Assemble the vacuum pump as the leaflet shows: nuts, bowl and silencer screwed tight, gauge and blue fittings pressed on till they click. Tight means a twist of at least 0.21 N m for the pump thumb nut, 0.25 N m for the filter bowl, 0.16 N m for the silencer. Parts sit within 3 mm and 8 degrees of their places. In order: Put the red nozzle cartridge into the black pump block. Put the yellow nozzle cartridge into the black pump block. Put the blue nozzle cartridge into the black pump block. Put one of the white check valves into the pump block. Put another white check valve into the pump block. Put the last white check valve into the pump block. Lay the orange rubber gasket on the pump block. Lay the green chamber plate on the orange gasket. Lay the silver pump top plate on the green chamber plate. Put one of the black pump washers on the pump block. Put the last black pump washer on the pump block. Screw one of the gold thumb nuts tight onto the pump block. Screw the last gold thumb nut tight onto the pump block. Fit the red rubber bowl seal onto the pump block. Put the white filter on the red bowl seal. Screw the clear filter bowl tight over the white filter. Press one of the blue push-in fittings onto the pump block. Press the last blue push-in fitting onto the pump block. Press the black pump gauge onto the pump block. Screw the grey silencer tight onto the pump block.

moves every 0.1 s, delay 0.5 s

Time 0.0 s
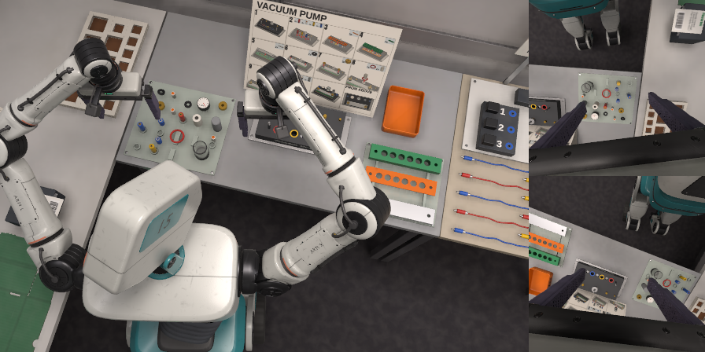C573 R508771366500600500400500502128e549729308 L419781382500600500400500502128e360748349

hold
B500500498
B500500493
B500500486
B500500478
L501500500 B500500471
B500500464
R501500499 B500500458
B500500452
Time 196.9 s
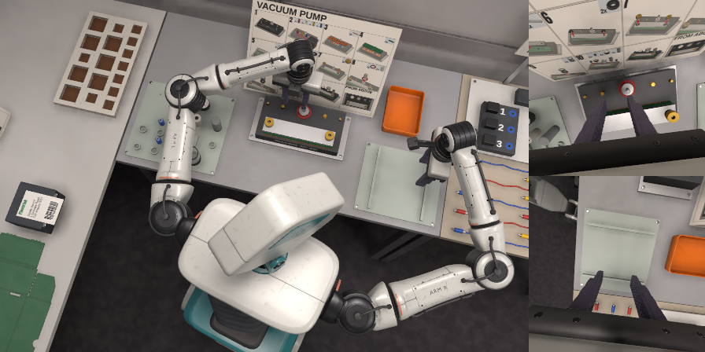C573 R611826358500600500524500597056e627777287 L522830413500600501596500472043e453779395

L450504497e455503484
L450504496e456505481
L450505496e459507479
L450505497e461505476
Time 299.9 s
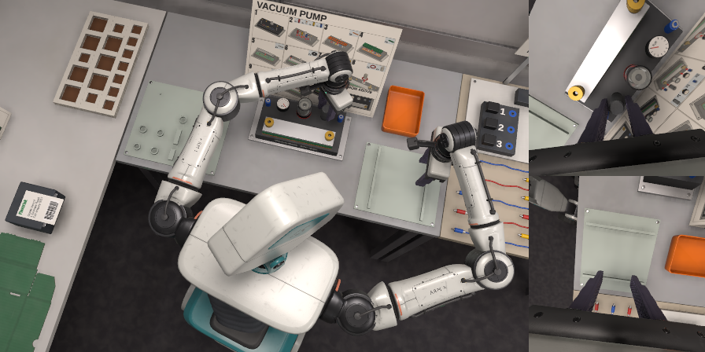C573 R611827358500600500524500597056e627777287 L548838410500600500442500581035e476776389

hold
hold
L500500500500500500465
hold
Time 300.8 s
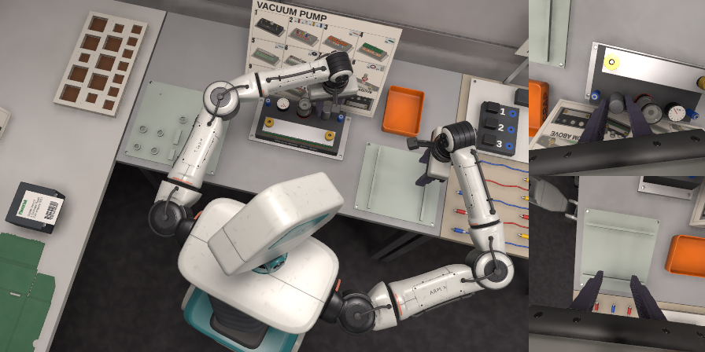C573 R611827358500600500524500597056e627777287 L548839410500600500401500488035e476775388

hold
L500500500499523500500e498498499
L500500500499546500500
L500500500500553500500
L500500500500553500500
L499500500499554500500e499500500
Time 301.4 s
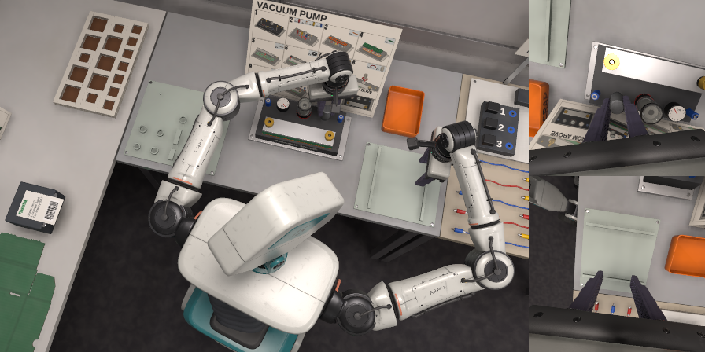C573 R611827358500600500524500597056e627777287 L548839410500600500401500488026e476775388

L499500500500554500500
L499500500500554500500
L499500500500554500500
L499500500500553501500e501500499
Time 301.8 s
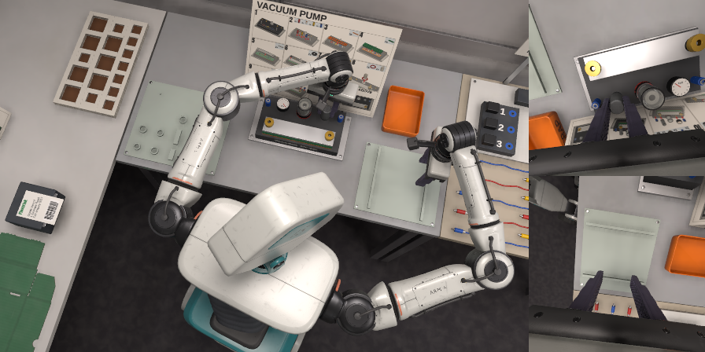C573 R611827358500600500524500597056e627777287 L548839410500600500409500541026e476776388

L499500500500553501500
L499500500500554500500
L499500500500554501500
L499500500500554501500e501499499
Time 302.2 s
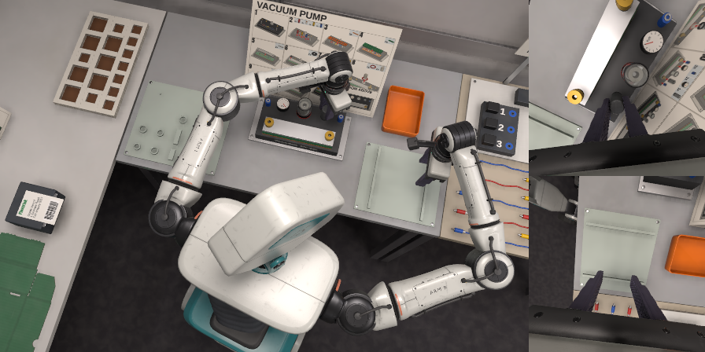C573 R611827358500600500524500597056e627777287 L548839410500600500469500595026e476777389

L499500501500554500500
L499500501500554500500
L499500501500554500500
L500500501501554500500e500499500
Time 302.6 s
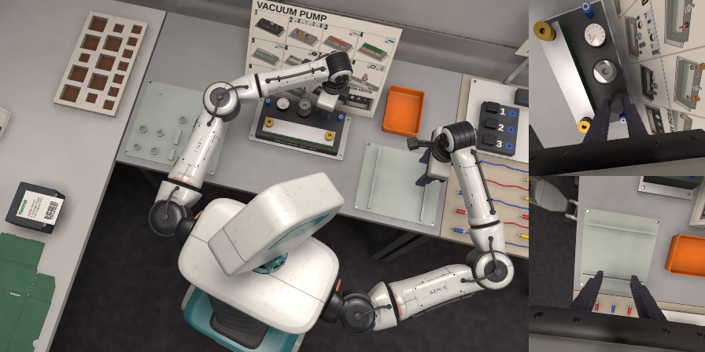C573 R611827358500600500524500597056e627777287 L548839410500600500548500588026e476778389

L500500501501554500500
L500500501500554500500
L500500501500551500500
L499500499500533500500
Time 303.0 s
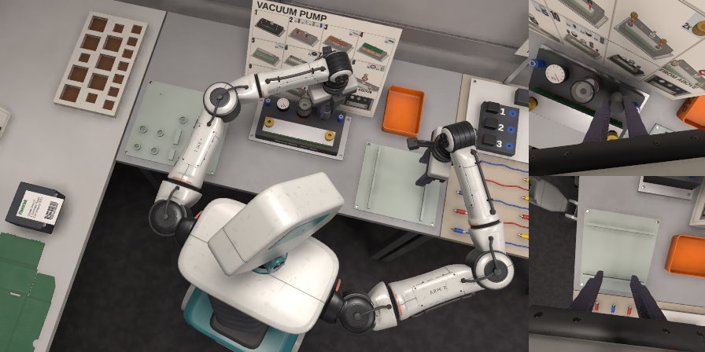C573 R611827358500600500524500597056e627777287 L548839410500600500597500525026e476779389

L499500499500514500500
hold
hold
L499500500500502500510
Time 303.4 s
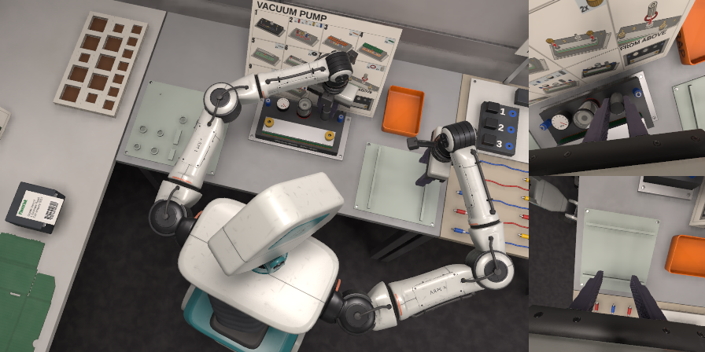C573 R611827358500600500524500597056e627777287 L548839410500600500585500448027e476779389

hold
hold
hold
hold
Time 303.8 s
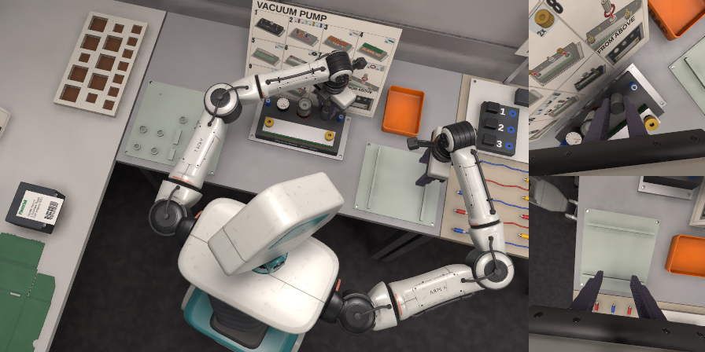C573 R611827358500600500524500597056e627777287 L548839410500600500568500426026e476780389

hold
hold
L500487499
L500473499e501482496
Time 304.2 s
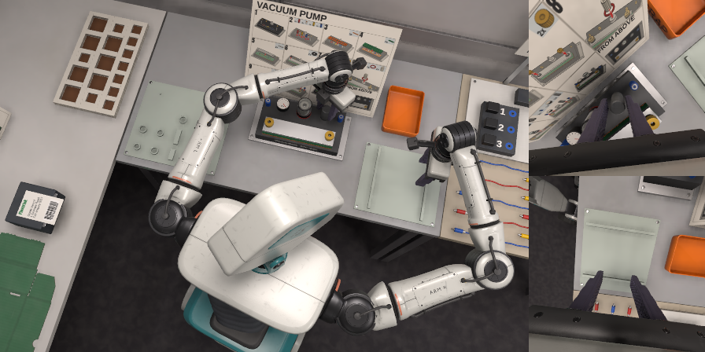C573 R611827358500600500524500597056e627777287 L548839410500600500567500426036e476780389

L499461498
L495456497
L485459490
L474466483
L466476477
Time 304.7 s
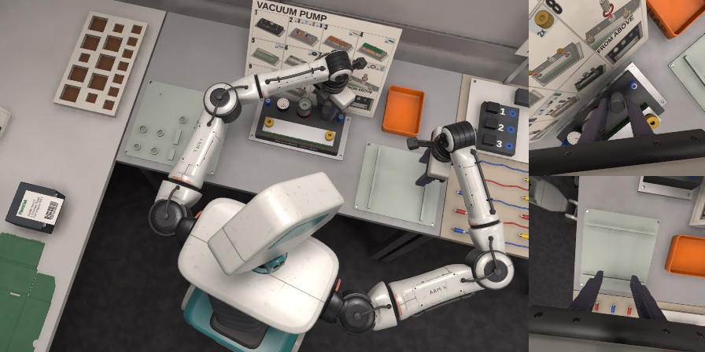C573 R611827358500600500524500597056e627777287 L548837410500600500566500425036e476779389

L462484475e458487507
L462490474e458484503
L465493476e464490502
L472495481e473495501
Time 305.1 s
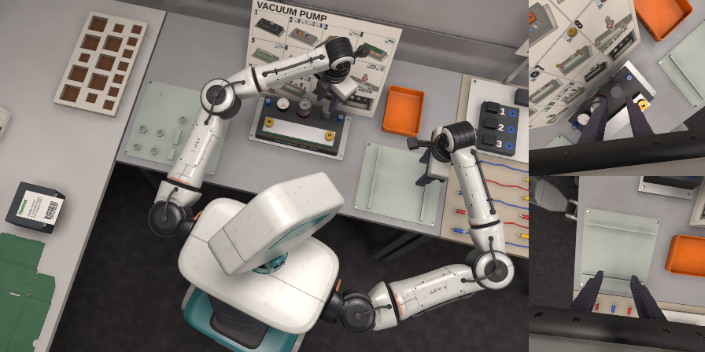C573 R611827358500600500524500597056e627777287 L545819408500600500566500425036e474770388

L480496486e481494499
L489499492e490494498
Le497498499
hold
